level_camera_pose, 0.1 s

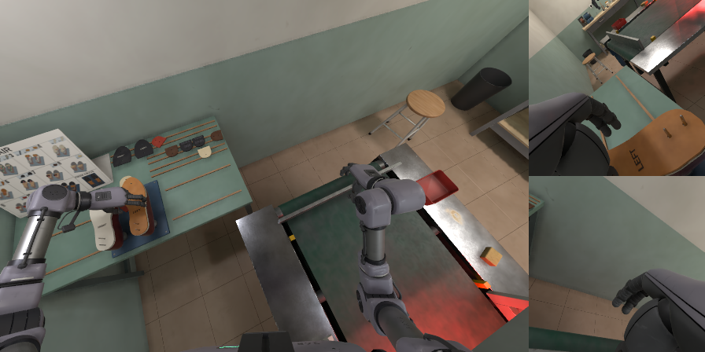R 299 595 223, 0 100 0, -4 0 100, 71, tips 15 4 125, 24 89 125, 5 89 125, -11 40 66, -27 38 59. L -532 698 163, -1 100 2, -92 0 -39, 77, tips 15 -1 124, 25 -93 125, 5 -93 125, -11 -40 66, -27 -38 59. Base. Camera 1652, 0 92 39, 100 0 0
R575649306500600500496500600071t500500500i500500500m500500500r500500500l500500500 L367674291499600502408500461077t500500500i500500500m500500500r500500500l500500500 B500500500

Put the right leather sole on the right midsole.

L367670291499600501408500461076
